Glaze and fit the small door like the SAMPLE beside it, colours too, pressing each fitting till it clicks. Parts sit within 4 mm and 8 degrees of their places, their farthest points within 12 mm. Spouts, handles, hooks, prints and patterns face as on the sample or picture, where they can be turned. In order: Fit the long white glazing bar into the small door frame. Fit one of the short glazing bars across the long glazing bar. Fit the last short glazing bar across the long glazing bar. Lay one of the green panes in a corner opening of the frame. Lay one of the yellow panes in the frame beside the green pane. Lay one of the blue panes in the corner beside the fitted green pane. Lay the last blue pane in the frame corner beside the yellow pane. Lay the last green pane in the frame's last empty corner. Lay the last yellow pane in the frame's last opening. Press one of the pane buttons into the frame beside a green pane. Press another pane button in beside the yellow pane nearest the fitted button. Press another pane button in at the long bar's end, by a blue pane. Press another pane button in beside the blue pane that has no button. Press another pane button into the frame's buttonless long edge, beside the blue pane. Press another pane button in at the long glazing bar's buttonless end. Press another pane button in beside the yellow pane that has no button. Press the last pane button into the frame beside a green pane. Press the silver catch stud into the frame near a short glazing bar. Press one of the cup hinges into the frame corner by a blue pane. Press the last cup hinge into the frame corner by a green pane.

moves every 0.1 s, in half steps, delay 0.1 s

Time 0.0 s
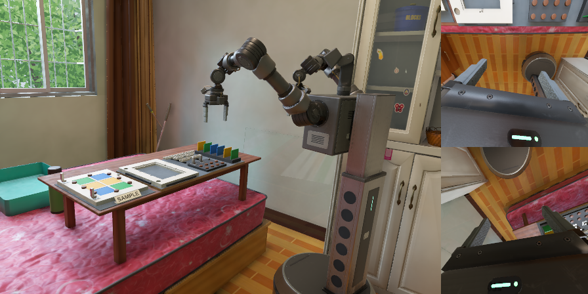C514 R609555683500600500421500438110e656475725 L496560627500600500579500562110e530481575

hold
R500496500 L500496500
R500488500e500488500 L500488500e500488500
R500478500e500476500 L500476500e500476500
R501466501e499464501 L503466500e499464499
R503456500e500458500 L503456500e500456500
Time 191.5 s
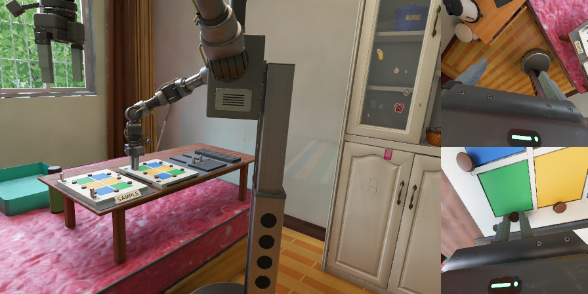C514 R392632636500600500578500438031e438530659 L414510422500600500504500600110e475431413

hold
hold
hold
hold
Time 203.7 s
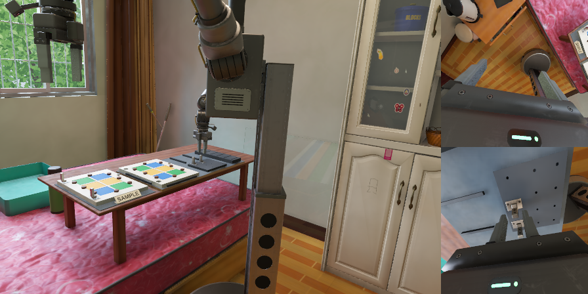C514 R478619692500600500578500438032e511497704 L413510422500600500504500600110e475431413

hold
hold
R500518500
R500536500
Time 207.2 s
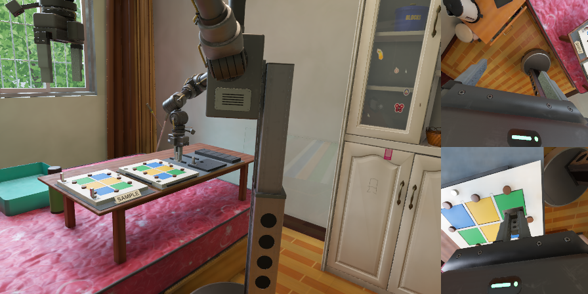C514 R447615628500600500578500438014e459523683 L414510422500600500504500600110e475430413

R438498371e362496378
R438500374e376484372
R452512395e412494390
R460524417
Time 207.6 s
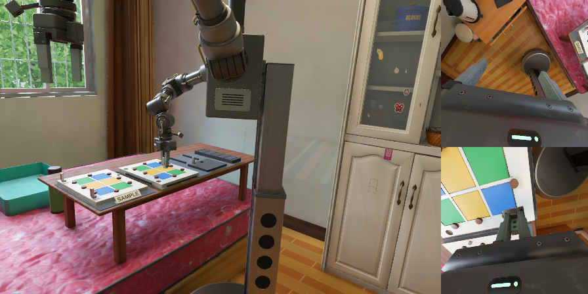C514 R435616603500600500578500438014e435522659 L413510422500600500504500600110e475430413

R478540451
R491546480
R497534497
R500516500
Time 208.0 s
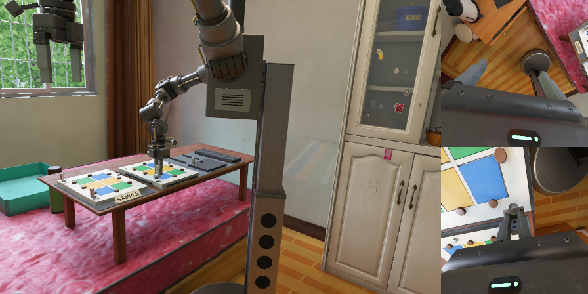C514 R432623597500600500578500438014e433528652 L414510422500600500504500600110e475431413

hold
hold
hold
hold
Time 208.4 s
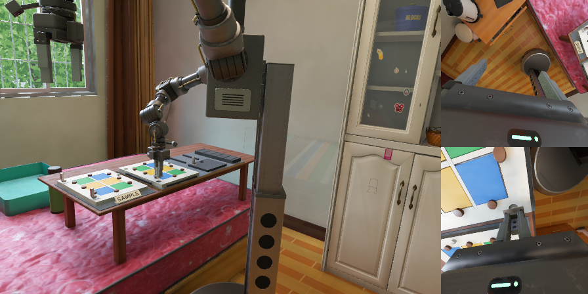C514 R432624597500600500578500438014e433528652 L414510422500600500504500600110e475431413

hold
hold
hold
hold
R500508500
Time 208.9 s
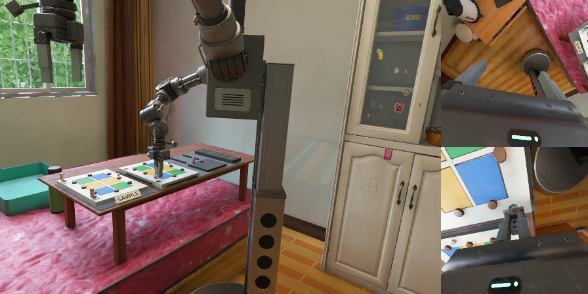C514 R432624597500600500578500438014e433528652 L414510422500600500504500600110e475431413

R499518501
R499522501
R499520501
R500518500
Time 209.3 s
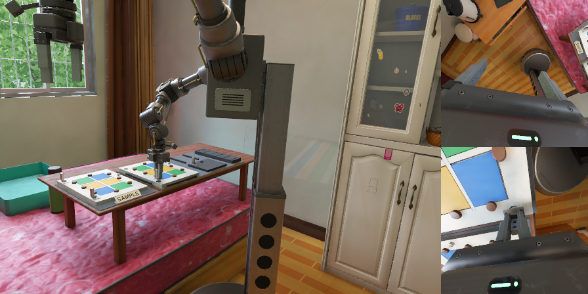C514 R431628597500600500578500438014e434530652 L414510422500600500504500600110e475431413

R500514500
R500508500
hold
hold
